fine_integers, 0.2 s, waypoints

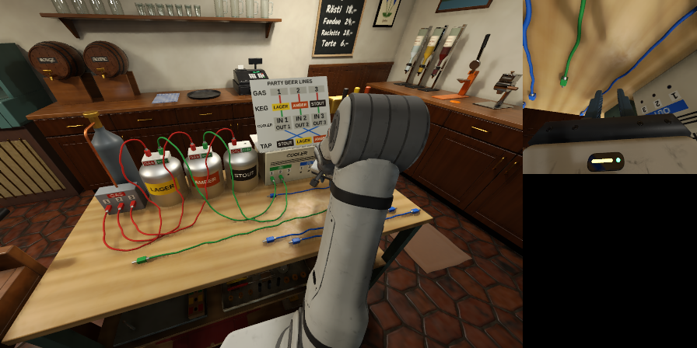R 541 -299 895, 31 -38 -87, 79 62 1, 27. Base. Camera 8 128 1396, 78 -20 -60, -24 -97 0
54065,-29892,89477,11648,23891,-2950,2686,0,0,0

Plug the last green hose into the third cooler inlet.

51295,-34014,89453,14856,22281,-3928,2686,10,-1,-1
